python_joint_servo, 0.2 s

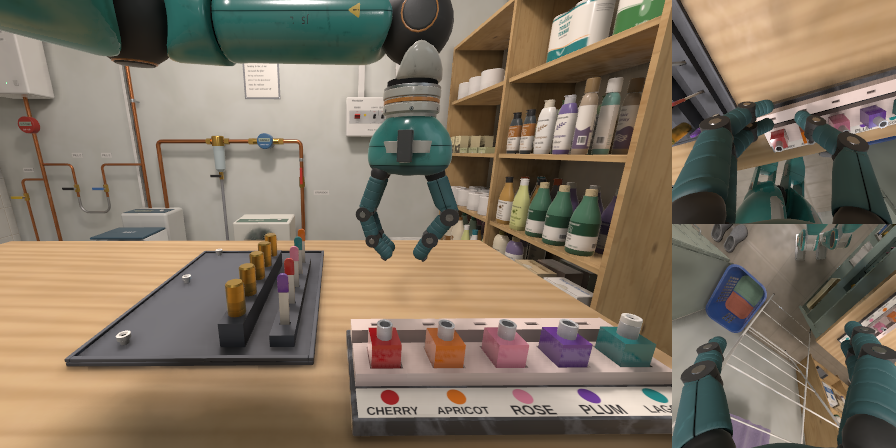R joints 156 -13 116 112 50 99 26, 329 -270 377, 0 0 -100, 0 100 0, 126, tips 0 -75 146, 12 74 147, -12 74 147. L joints 86 69 -72 103 -85 86 -11, 464 244 125, 1 0 -100, 43 -90 1, 23, tips 0 21 146, 12 -19 147, -12 -19 146. Torso joints 481. Base. Head 45 14. Camera 174 66 236, 68 69 -25, 71 -70 0
right.servo_j([2.726, -0.235, 2.019, 1.946, 0.864, 1.719, 0.460])
right.gripper.move(0.126)
right.move_thumb(0.000, -0.075, 0.146)
right.move_index(0.012, 0.074, 0.147)
right.move_middle(-0.012, 0.074, 0.147)
left.servo_j([1.507, 1.202, -1.251, 1.799, -1.486, 1.507, -0.199])
left.gripper.move(0.023)
left.move_thumb(0.000, 0.021, 0.146)
left.move_index(0.012, -0.019, 0.147)
left.move_middle(-0.012, -0.019, 0.146)
torso.move(0.481)
base.move(0.000, 0.000, 0.000)
head.move(0.792, 0.250)

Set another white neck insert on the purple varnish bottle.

left.servo_j([1.452, 1.350, -1.233, 1.869, -1.469, 1.492, -0.265])
left.move_middle(-0.012, -0.019, 0.147)
head.move(0.790, 0.250)
